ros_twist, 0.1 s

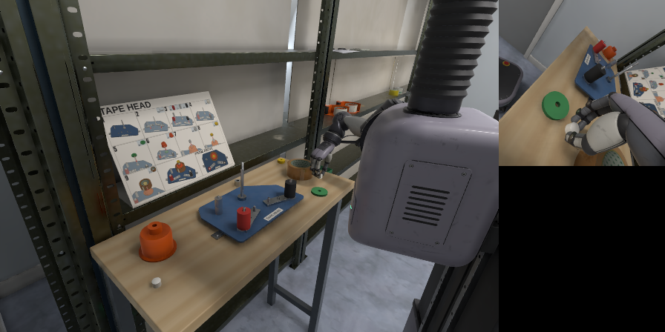R 225 -466 950, 0 0 -100, 57 82 -1, 12, tips 13 26 104, 20 50 105, 5 49 106, -8 36 49. Base. Camera 148 439 1370, 33 -85 -41, -93 -37 2

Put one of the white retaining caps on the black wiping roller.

twist: {linear: {x: 0.098, y: 0.201, z: 0.091}, angular: {x: 0.00, y: 0.00, z: 0.00}}
gripper: {position: 0.000}
thumb: {thumb_x: 0.000, thumb_y: 0.000, thumb_z: 0.000}
index: {index_x: 0.000, index_y: 0.000, index_z: 0.000}
middle: {middle_x: 0.000, middle_y: 0.000, middle_z: 0.000}
ring: {ring_x: 0.000, ring_y: 0.000, ring_z: 0.000}
cmd_vel: {linear: {x: 0.000, y: 0.000}, angular: {z: 0.00}}
